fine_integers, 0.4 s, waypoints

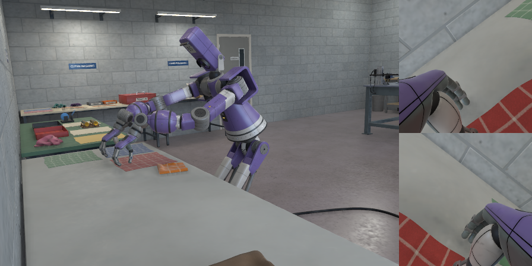R 713 -114 842, -1 0 -100, 100 3 -1, 41, tips 14 19 125, 21 75 125, 4 75 126, -13 76 122. L 706 111 843, 0 0 -100, -100 -2 0, 42, tips 15 -18 124, 21 -75 126, 4 -75 125, -13 -76 122. Base. Camera 1115 1665 1257, -47 -86 -18, -87 48 -5
71305,-11408,84208,-21858,-22464,75,4123,1450,1867,12492,2060,7468,12534,357,7513,12569,-1256,7551,12178,70592,11083,84262,22464,-21934,-63,4198,1506,-1830,12446,2121,-7531,12557,388,-7526,12527,-1285,-7558,12177,0,0,0

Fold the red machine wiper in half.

71481,-11504,82008,-21824,-22558,-14,4199,1460,1876,12494,2105,7417,12536,376,7522,12546,-1258,7546,12182,70592,11083,82062,22582,-21891,12,4284,1483,-1816,12444,2127,-7604,12557,385,-7520,12530,-1290,-7628,12174,5,-25,-2
